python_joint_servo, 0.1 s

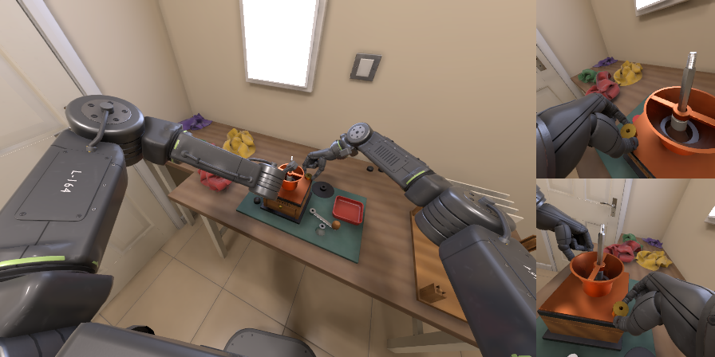R joints 76 20 -74 49 113 -70 -30, 614 -49 132, -37 23 -90, 52 85 1, 10, tips 12 24 104, 12 56 105, 5 37 53, -8 35 48, -18 34 43. L joints 104 26 -119 115 49 -81 157, 540 82 131, 33 -28 -90, -64 -77 0, 11, tips 13 -23 104, 13 -56 105, 6 -38 53, -8 -35 48, -18 -34 43. Torso joints 698. Base. Camera 137 13 571, 70 13 -71, 18 -98 0
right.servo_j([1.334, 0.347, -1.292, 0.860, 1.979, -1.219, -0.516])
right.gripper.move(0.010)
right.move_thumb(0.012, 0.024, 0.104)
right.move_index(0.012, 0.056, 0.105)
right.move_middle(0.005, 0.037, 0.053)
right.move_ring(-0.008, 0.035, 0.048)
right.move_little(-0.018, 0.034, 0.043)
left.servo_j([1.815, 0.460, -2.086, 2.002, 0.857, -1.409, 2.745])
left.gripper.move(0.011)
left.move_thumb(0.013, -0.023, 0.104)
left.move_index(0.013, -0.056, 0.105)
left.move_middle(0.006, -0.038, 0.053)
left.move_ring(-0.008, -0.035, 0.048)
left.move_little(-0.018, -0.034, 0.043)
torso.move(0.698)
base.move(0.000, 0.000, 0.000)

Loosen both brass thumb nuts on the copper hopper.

right.servo_j([1.334, 0.348, -1.295, 0.867, 1.977, -1.220, -0.510])
right.gripper.move(0.000)
right.move_thumb(0.013, 0.038, 0.100)
right.move_index(0.014, 0.043, 0.102)
right.move_ring(-0.009, 0.036, 0.047)
right.move_little(-0.018, 0.035, 0.043)
left.servo_j([1.819, 0.458, -2.087, 2.002, 0.864, -1.410, 2.743])
left.gripper.move(0.000)
left.move_thumb(0.014, -0.036, 0.100)
left.move_index(0.015, -0.042, 0.101)
left.move_middle(0.006, -0.038, 0.052)
left.move_little(-0.018, -0.035, 0.042)
